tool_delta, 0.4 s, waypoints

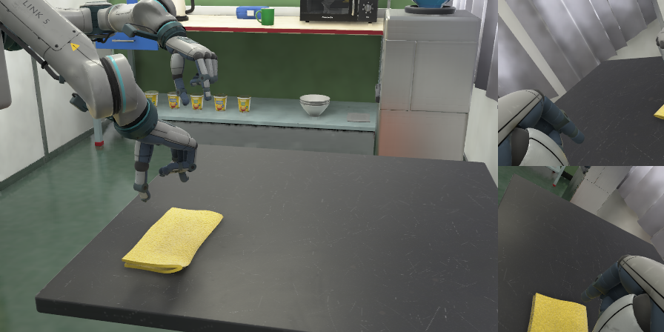R -138 348 859, -2 100 8, 65 -5 76, 43, tips 15 5 122, 15 90 122, 6 36 87, -9 31 78, -18 32 70. L -109 264 1126, 11 95 -30, -79 27 55, 26, tips 15 -17 122, 15 -79 123, 6 -37 87, -9 -32 79, -18 -32 71. Camera 436, 0 35 94, 100 0 0

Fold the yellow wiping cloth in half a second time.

R498542507508494452499t500500500i500500500m500499499r500500499l500500501 L499500499500500500501t500500500i500500500m500500500r500500499l501499501
